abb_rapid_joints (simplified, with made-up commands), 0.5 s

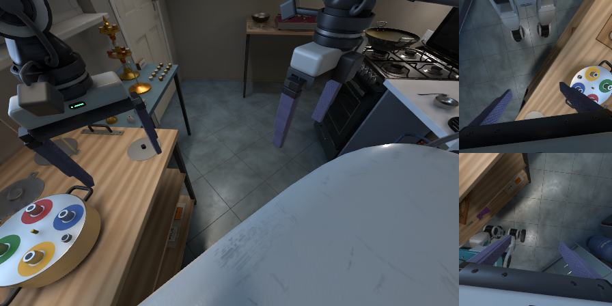R joints 17 108 9 132 -59 97 -138, 271 -348 305, 0 0 -100, 0 -100 0, 128. L joints 103 11 -85 86 -78 98 -104, 441 -4 271, 0 0 -100, 0 100 0, 128. Torso joints 372. Base. Head -37 49. Camera 132 -47 557, 52 -39 -76, -60 -80 0
T_ROB_R: MoveAbsJ [16.9,108.5,8.7,131.7,-59.1,96.7,-137.8], v10, fine, tool0;
T_ROB_R: g_MoveTo 128.0;
T_ROB_L: MoveAbsJ [102.6,10.8,-85.4,85.7,-78.0,97.6,-103.8], v10, fine, tool0;
T_ROB_L: g_MoveTo 128.0;
Set_torso [372.0];
Set_base [0.0,0.0,0.0];
Set_head [-37.1,49.4];

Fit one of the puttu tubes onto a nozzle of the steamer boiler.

T_ROB_R: MoveAbsJ [17.3,108.2,8.5,131.8,-59.2,96.9,-137.7], v300, fine, tool0;
T_ROB_L: MoveAbsJ [102.6,10.7,-85.4,85.6,-78.0,97.7,-103.8], v300, fine, tool0;
Set_base [0.0,0.0,14.7];
